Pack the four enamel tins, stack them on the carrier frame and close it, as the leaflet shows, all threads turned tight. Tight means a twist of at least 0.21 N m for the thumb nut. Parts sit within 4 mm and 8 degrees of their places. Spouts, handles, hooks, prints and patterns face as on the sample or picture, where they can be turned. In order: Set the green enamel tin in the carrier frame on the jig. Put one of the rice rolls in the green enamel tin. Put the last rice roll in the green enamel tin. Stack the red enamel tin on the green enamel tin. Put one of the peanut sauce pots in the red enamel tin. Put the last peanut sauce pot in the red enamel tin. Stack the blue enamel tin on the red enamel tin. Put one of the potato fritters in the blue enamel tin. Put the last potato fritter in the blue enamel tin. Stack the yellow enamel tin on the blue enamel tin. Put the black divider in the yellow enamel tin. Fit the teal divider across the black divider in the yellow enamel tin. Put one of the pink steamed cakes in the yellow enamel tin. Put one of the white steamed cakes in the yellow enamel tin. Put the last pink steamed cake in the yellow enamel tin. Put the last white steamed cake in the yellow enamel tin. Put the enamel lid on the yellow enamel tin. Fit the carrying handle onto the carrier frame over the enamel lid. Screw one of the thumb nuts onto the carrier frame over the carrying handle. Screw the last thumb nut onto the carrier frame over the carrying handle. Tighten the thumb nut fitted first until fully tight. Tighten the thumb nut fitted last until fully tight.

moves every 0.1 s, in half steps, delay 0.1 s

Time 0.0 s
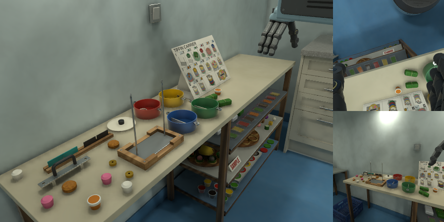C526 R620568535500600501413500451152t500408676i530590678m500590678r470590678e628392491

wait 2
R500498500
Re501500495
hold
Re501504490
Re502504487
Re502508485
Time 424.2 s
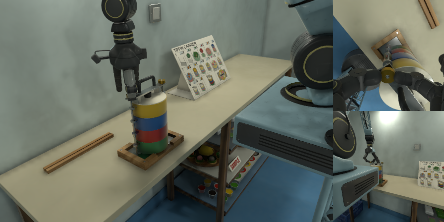C526 R466583449500600499479501598019t500476657i530598675m500519659r470598675e547434432

R501500502500528500500
R501500502500520500500
hold
hold
Rt500513493m500479488r500499500
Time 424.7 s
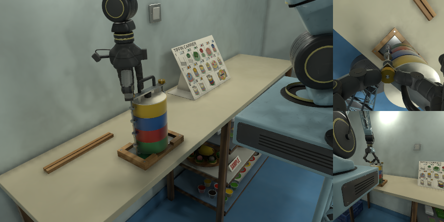C526 R466583449499600500495500600019t500476657i530598675m500519660r470597675e547434431

Rt500506498m500490496
Rt500499500m500499500r500501500
Rm500501500r500501500
hold
R500500500t500500499
Rt500498500m500502500
Rt500494500i500506497m500507499r500506497
Ri500514491m500508500r500514491
Rt500495500i500519487m500505500r500514491
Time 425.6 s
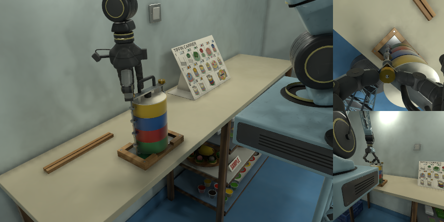C526 R466583449499600500495500600029t500472658i530601674m500524660r470601674e547434431

Rt500499500i500517488r500513491
Rt500501500i500514490r500514489
Ri500509493r500512491
hold
R500500500500498500500
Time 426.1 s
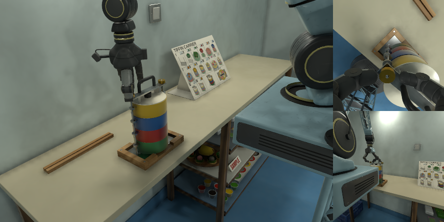C526 R466583449499600500495500600034t500470657i530623659m500527660r470622659e547434431

R500500500500470500500i500501499r500501499
R500500500500432500500i500501499
R500500500500410500500
R500500500500404500500
R499500498498404501500i500502498
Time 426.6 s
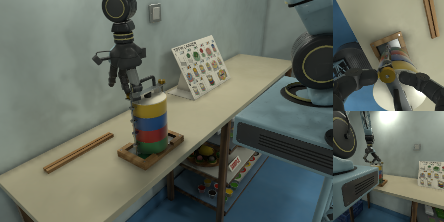C526 R466583449500600500450500586034t500470657i530623658m500527660r470624657e547434433

R499500498498404501500
R500500500500406500500
R500498500500406500500
R499498498500406500500
R500500500498428501500
